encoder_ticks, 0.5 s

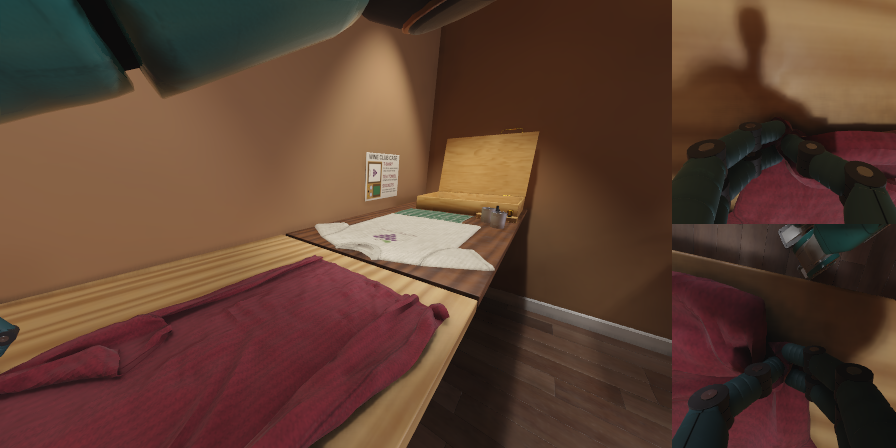R joints 108 -14 -95 87 -94 72 151, 182 207 25, 10 -5 -99, -88 46 -11, 0, tips 0 -8 146, 12 6 148, -12 7 147. L joints 62 89 -80 92 -80 53 -29, 430 468 24, 10 -10 -99, 72 -68 14, 0, tips 0 6 142, 12 -7 145, -12 -7 145. Torso joints 480. Base. Head 0 14. Camera 202 0 286, 97 0 -24, 0 -100 0
3277,1889,971,3036,984,2862,3766,0,0,-8,146,12,6,148,-12,7,147,2759,3059,1140,3100,1134,2653,1723,0,0,6,142,12,-7,145,-12,-7,145,480,0,0,2048,2049,2207

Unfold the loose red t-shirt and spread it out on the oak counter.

3274,1883,975,3035,984,2859,3770,46,0,-31,145,12,30,146,-12,30,146,2759,3062,1138,3097,1132,2665,1720,44,0,31,146,12,-29,147,-12,-29,147,480,0,0,2048,2049,2205
